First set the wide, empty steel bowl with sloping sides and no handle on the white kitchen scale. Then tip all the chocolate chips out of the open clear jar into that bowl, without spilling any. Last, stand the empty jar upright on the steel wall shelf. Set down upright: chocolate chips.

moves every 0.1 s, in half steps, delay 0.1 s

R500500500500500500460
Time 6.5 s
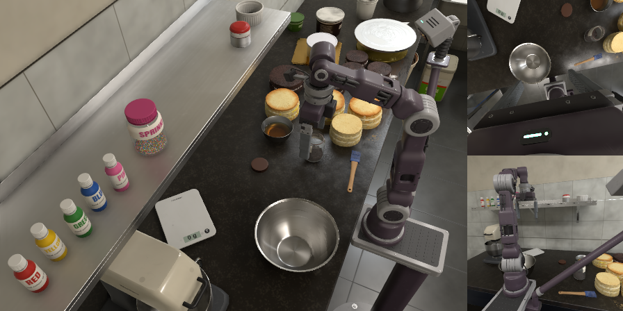C549 R538694431500600500545500590110e590653409

R499518502497498501460
R496546507495492501460
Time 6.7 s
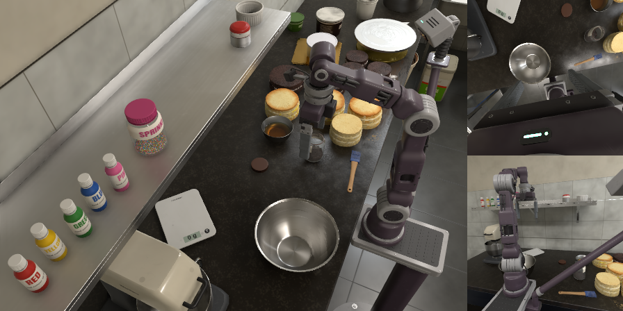C549 R538695431500600499544501590110e591653409

R494574510495488501500
R493594512492486502500
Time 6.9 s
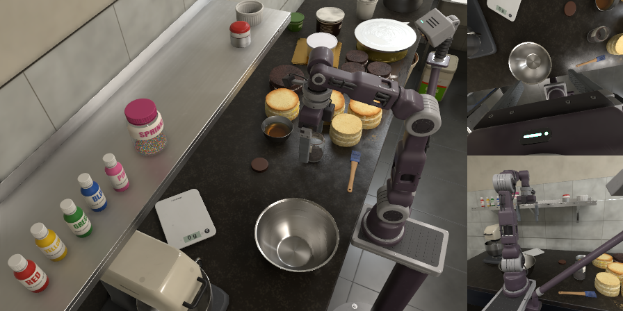C549 R537703432500600497540503592110e592653409

R492604514491484504500
R493608517491484504500
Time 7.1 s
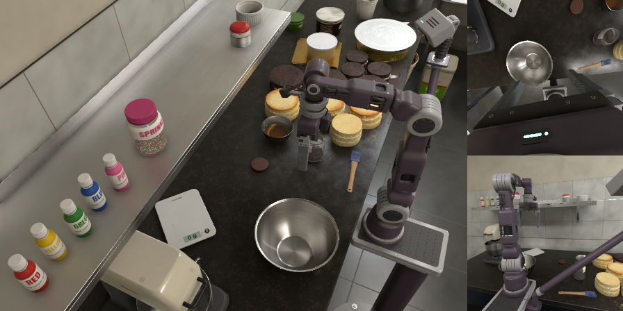C549 R536714433499600493535507594096e592653409

R493610517491484504460
R491610516491482504474
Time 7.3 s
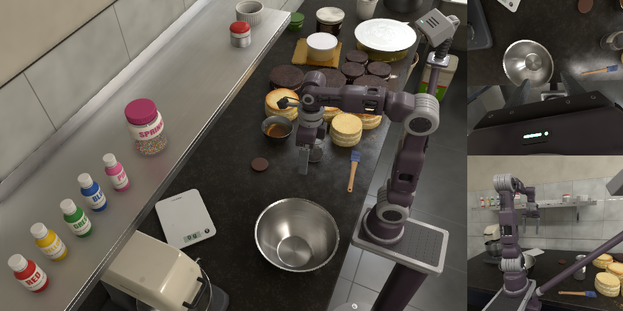C549 R536726435499599489529511595056e590654411

R491610516491482504500
R493610517490484506500
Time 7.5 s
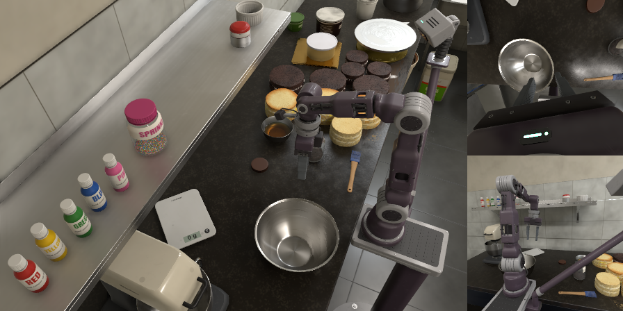C549 R535738436498599485522515596048e585654413

R494606515491484504500
R492600514491484504500
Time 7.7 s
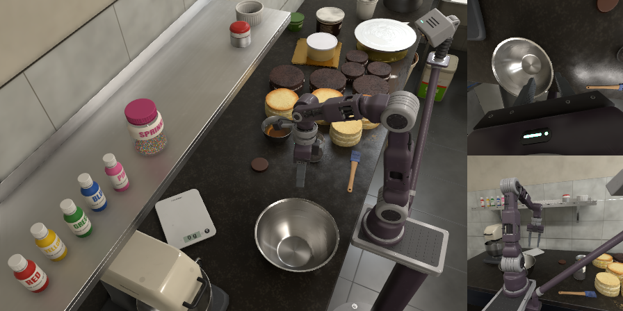C549 R534752438498598480515520597048e578655416

R493588512494486503500
R494570510495490504500
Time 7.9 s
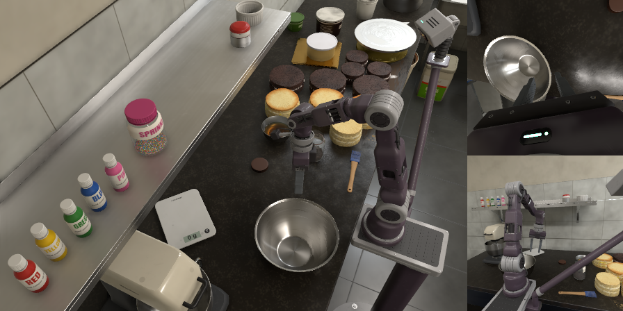C549 R533761439498597477510523597048e571658420

R496546507496494502500
hold
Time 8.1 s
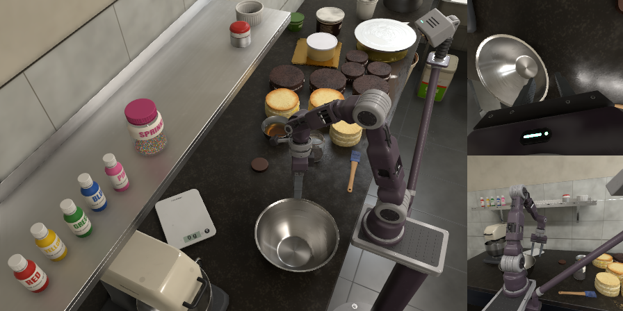C549 R533765440498597475508525597048e567660423

R500504500
hold
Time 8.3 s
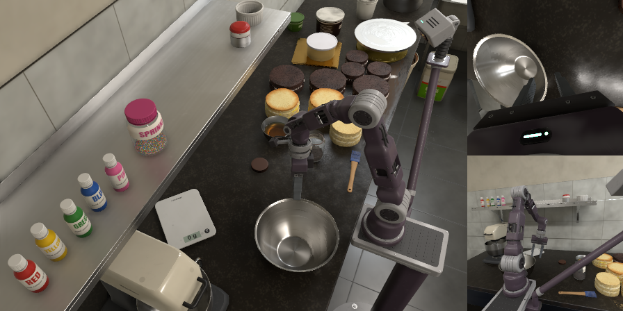C549 R533765440498597475508525597048e567660423

hold
R499524495
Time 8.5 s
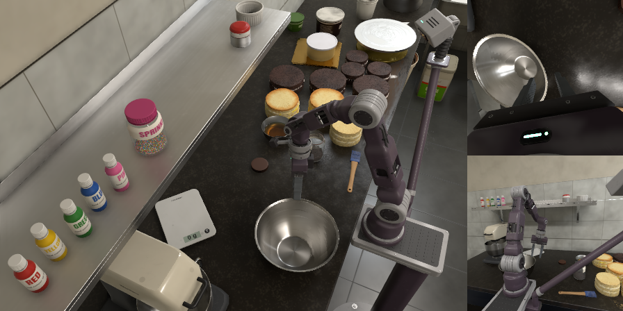C549 R533765440498597476508525597048e567660423

R500550488
R500568484
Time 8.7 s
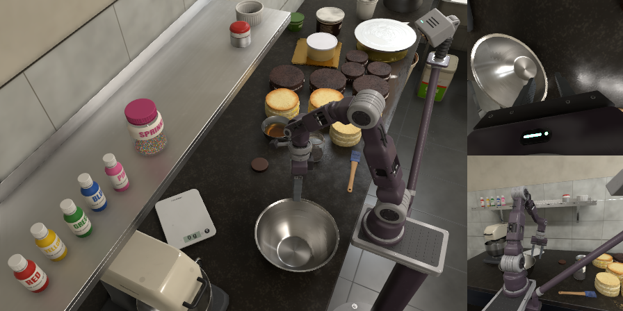C549 R533770439498597476508525597048e564661424

R498574483
R499566486
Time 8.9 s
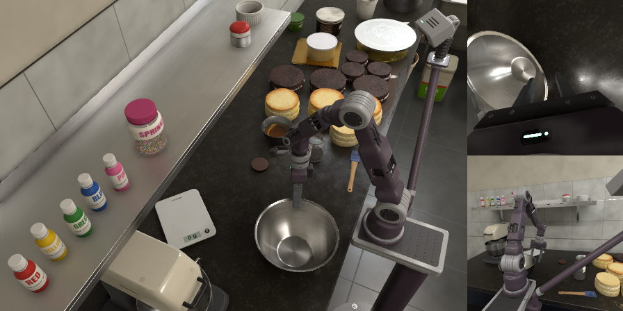C549 R532780437498597475508525597048e559664426

R501552487
R500530493
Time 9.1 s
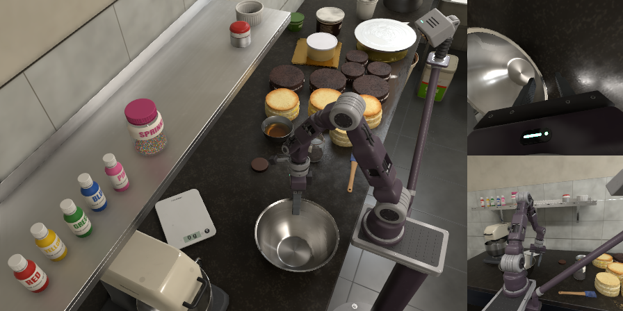C549 R533784436498597475508525597048e555666428

hold
hold
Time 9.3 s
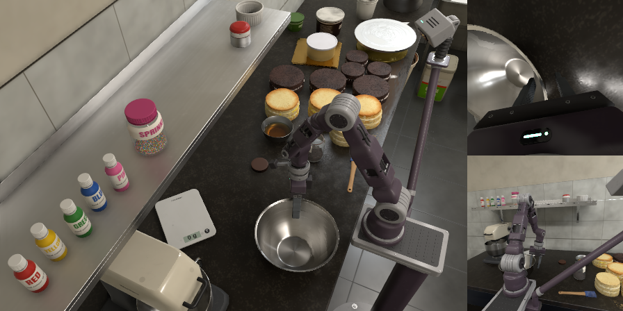C549 R532785435498597476508524597048e554667429

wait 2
R500500500500500500460
R500500500500500500460
R500500500500500500460
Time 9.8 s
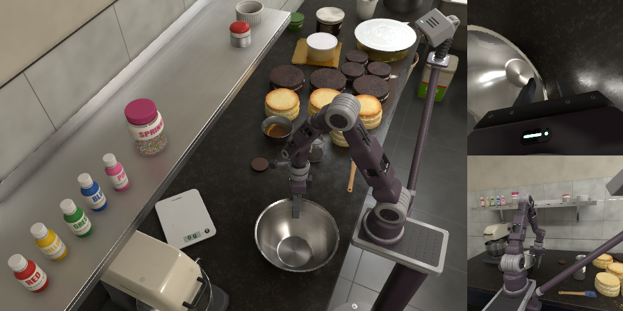C549 R532785435498597476508524597048e554667429

hold
R500500500500500500460
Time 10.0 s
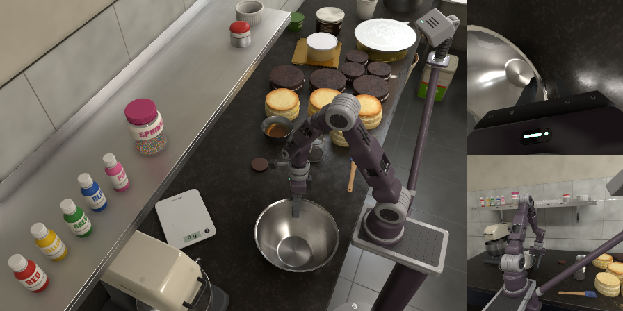C549 R532785435498597476508524597019e554667429

hold
R498494499
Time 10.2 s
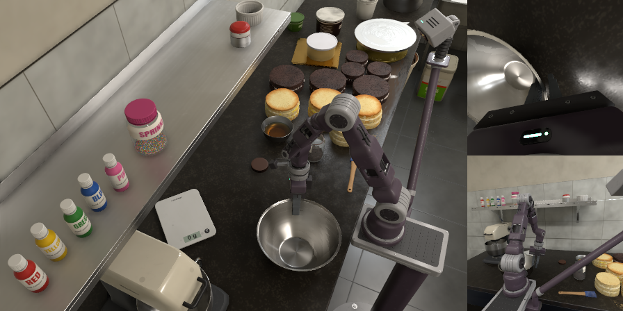C549 R532786435498597476508524597016e554667429

R489472503498504499500
R475450511498508499500
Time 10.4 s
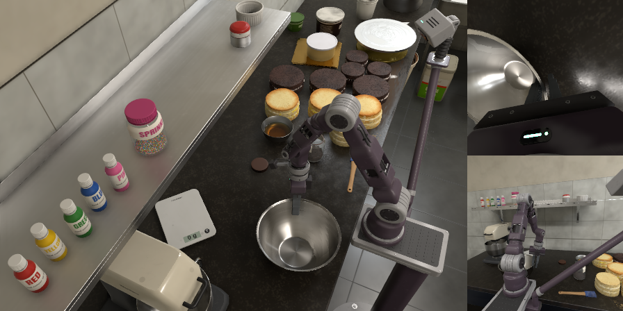C549 R532783436498597477509524597016e555666427

R450444526497520501500
R428456536499530502500
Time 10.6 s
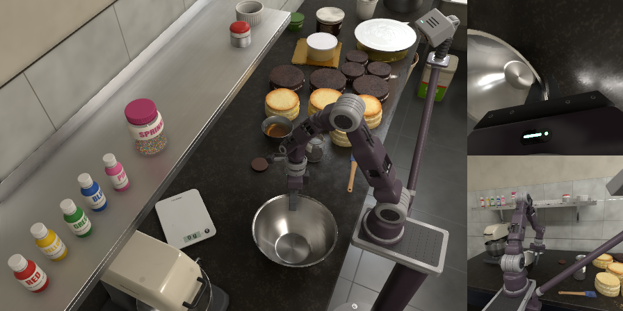C549 R527777438497597476515524596016e557665426

R414474544499536502500
R406488545499536502500
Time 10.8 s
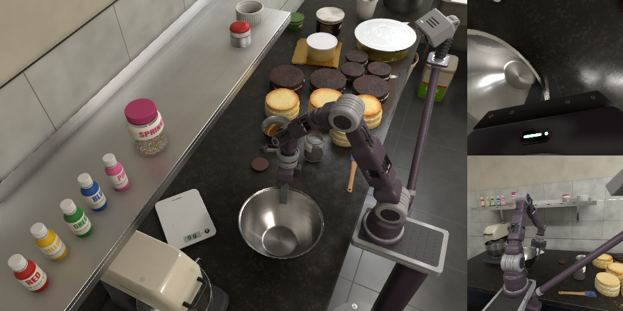C549 R516774444493597477531524592016e554666426

R403496543499538502500
R399500541499538502500
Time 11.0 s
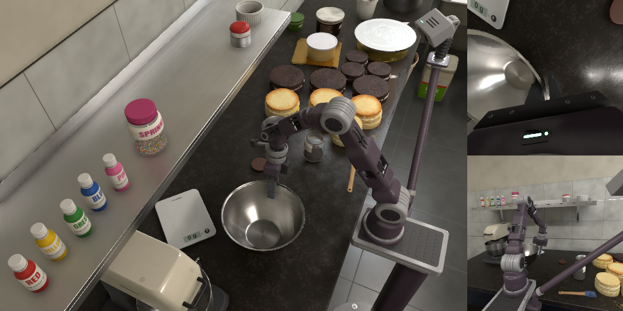C549 R505774448491597479544523587016e549670428

R398500535498538503500
R396500531498538503500
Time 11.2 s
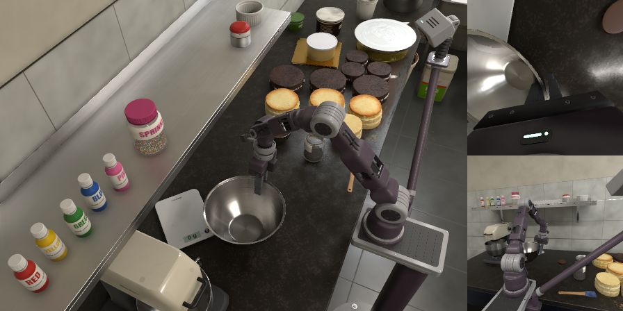C549 R497774451488597480553523582016e543675429

R392500525500538504500
R389500523500536504500
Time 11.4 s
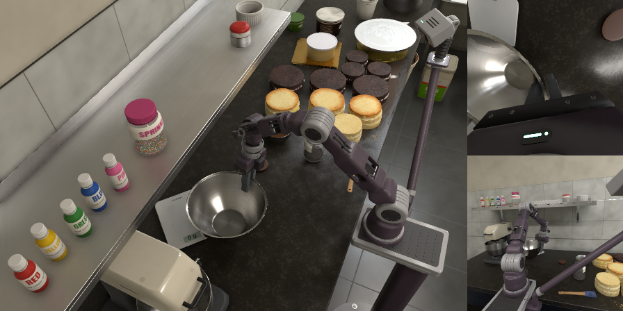C549 R487774454486597483564523574016e537680430

R389500518498536503500
R396504515498532503500
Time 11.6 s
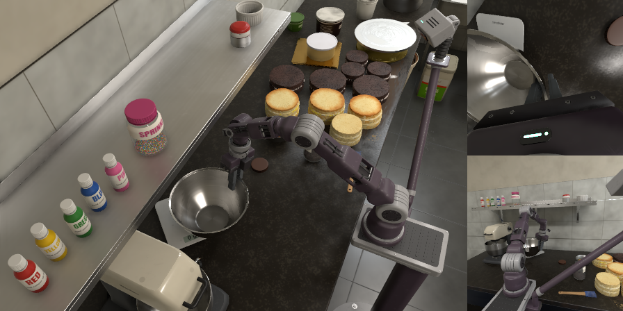C549 R473774456484598485575522562016e531687430

R410512514499526506500
R426520515499518506500
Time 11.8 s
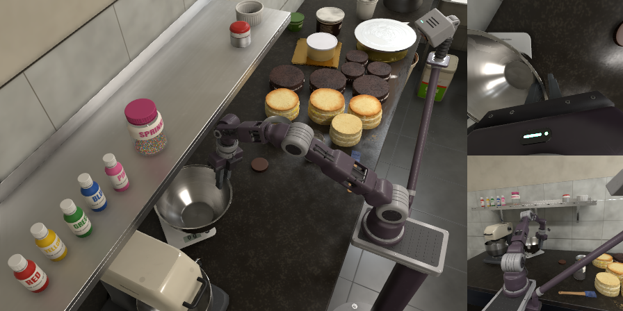C549 R466775457482598487579522557016e526695431

R451524513497510505500
R473524507498504503500
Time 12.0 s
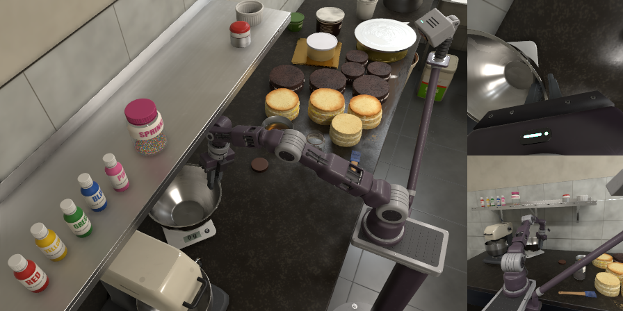C549 R460778459481597487582523553016e523702432

R486520504
R496516500
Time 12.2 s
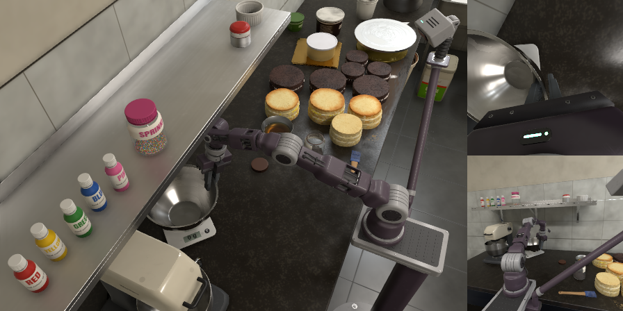C549 R459780459481597488582523552016e522704433

R498508499
R498502499498500503500
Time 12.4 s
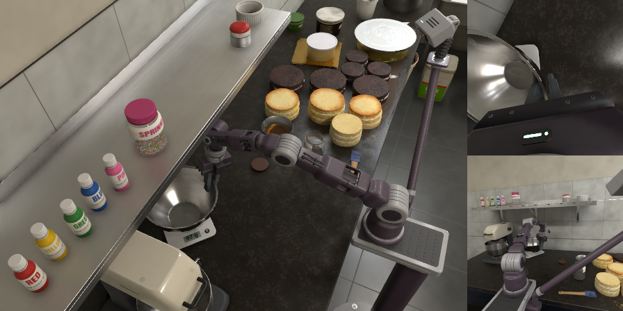C549 R459781459480597487582524553016e522704433

hold
hold
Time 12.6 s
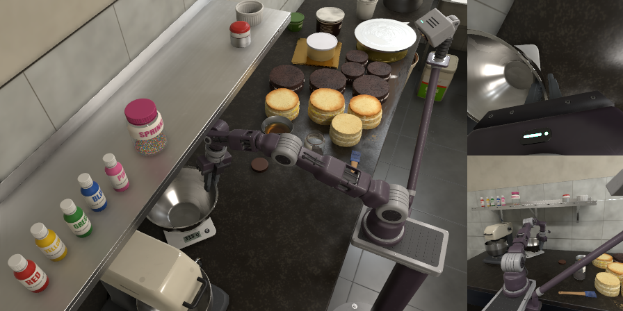C549 R459781459480597487582524552016e522704433

R498502499500500500529
hold
